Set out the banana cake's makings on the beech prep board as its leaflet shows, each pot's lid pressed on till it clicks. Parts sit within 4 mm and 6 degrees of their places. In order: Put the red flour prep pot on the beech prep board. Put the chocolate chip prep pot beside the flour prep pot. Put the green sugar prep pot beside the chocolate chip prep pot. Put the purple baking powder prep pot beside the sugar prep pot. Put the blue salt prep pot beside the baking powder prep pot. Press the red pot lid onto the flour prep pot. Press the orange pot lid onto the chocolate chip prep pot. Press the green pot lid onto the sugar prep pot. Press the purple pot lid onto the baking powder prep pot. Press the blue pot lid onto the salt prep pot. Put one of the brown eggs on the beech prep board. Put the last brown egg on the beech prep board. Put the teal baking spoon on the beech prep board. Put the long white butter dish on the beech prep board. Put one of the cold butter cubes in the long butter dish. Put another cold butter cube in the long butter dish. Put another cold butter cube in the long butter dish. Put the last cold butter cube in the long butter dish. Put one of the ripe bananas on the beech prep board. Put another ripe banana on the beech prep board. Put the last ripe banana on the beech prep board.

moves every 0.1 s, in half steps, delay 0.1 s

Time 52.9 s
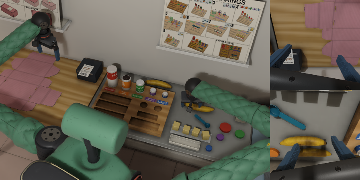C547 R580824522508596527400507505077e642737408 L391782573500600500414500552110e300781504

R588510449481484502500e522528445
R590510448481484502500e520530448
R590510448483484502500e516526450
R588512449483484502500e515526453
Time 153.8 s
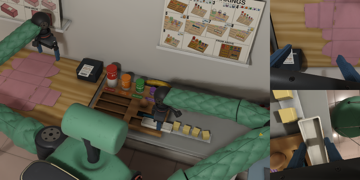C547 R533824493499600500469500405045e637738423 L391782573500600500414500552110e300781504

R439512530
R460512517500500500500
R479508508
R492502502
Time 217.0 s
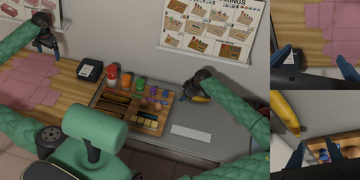C547 R570825543467591526460511409050e649776417 L391782573500600500414500552110e300781504

R565508533485502501500e488506535
R543504524489500501500
R524502513491500500500
R511500504
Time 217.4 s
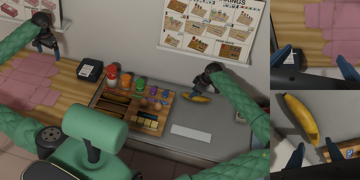C547 R583827549465592517459501409050e647777421 L391782573500600500414500552110e300782504

hold
R501498497
hold
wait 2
R499504498
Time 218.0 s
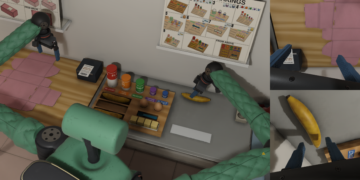C547 R583828550466593516459500409050e647777423 L391782573500600500414500552110e300782504

R496512500500498500500
R492524502
R488532503
R489526501
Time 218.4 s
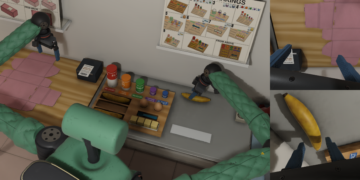C547 R582832551466593515460500408050e647779424 L391782573500600500414500552110e300782504

R494514501e496506511
R497506499
hold
hold
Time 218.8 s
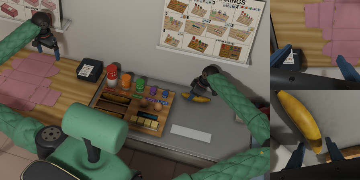C547 R580835551466593515460500408050e646780425 L391782573500600500414500552110e300781504

R501496497500500500475
hold
R501498497
hold
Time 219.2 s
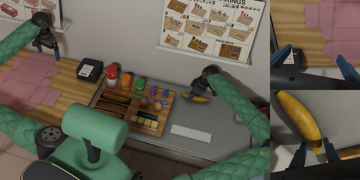C547 R580835551466593515460500408032e646780425 L391782573500600500414500552110e300781504

hold
R501498497500500500492
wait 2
R501488497502500499505
R498478496
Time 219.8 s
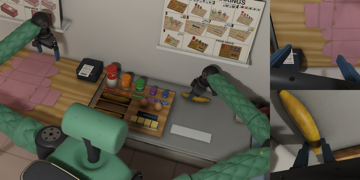C547 R580835551466593515460500408028e646780425 L391782573500600500414500552110e300781504

R490468489503500501500
R480462476504502505500
R463458460507502505500e507492479
R447458446510502506500e512490465
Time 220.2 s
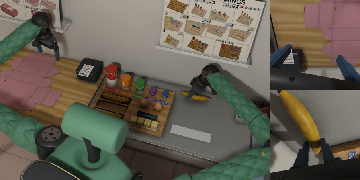C547 R578830549465592517459502409028e647779423 L391782573500600500414500552110e300781504

R433458435511502508500e514494460
R425460432511502508500e510496466
R419462439508502507500e505494482
R413462444505500506500e499488498
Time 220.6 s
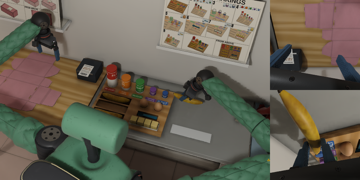C547 R564821536461589525457507410028e650776413 L391782572500600500414500552110e300781504

R408462456502500504500e491478522
R403466465e484476541
R399470480496500500500e475470563
R395476489492500497500
